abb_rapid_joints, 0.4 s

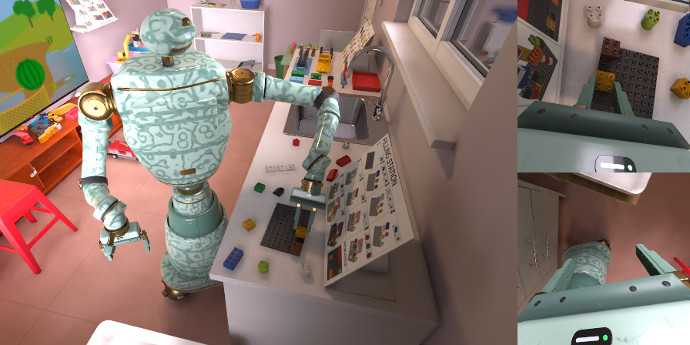R joints 10 20 -15 117 142 148 143, 362 -242 335, 0 0 -100, 0 -100 0, 110. L joints 82 72 -95 106 91 -43 12, 520 318 461, 48 -35 -81, -59 -81 0, 31. Torso joints 349. Base. Camera 1058 -5 1196, -73 23 -64, 29 96 1
T_ROB_R: MoveAbsJ [9.7,20.3,-15.0,116.6,141.8,148.5,143.3], vmax, fine, tool0;
T_ROB_R: g_MoveTo 110.0;
T_ROB_L: MoveAbsJ [82.1,71.7,-95.1,106.3,90.9,-43.0,11.5], vmax, fine, tool0;
T_ROB_L: g_MoveTo 30.6;
Set_torso [349.3];
Set_base [0.0,0.0,0.0];

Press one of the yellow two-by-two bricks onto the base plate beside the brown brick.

T_ROB_R: MoveAbsJ [9.8,20.3,-15.1,116.4,141.8,148.5,143.3], vmax, fine, tool0;
T_ROB_L: MoveAbsJ [80.4,71.0,-95.5,104.9,89.7,-40.9,10.6], vmax, fine, tool0;
T_ROB_L: g_MoveTo 20.5;
Set_base [-0.1,0.2,0.0];
